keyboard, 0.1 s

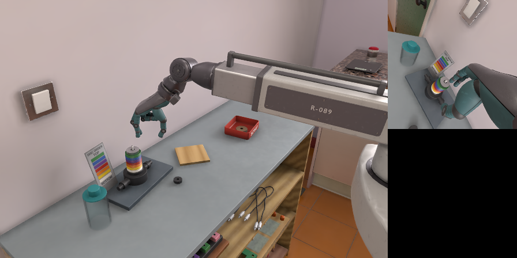R -140 486 854, 0 100 0, -99 0 12, 53, tips 15 14 122, 24 82 123, 6 81 123, -8 31 78, -18 32 70. Base. Camera 1535, 0 48 87, 100 1 0

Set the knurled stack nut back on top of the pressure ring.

> d12 f18 q3 x6 index 0 -2 0 middle 0 -2 0
